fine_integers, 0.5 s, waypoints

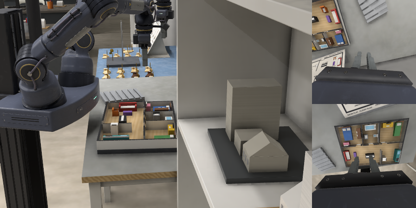R 382 120 282, 0 0 -100, 27 -96 0, 30. L 388 431 335, 0 0 -100, 0 100 0, 16. Base. Camera 867 -1549 709, -24 91 -33, 97 25 -2
38211,12012,28197,-31082,-4294,50,2982,38762,43122,33544,13,-31374,45,1611,0,0,0

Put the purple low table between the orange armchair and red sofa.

39273,11454,28198,-31110,-4310,-18,2982,38761,43159,33519,13,-31367,33,1611,6,4,0
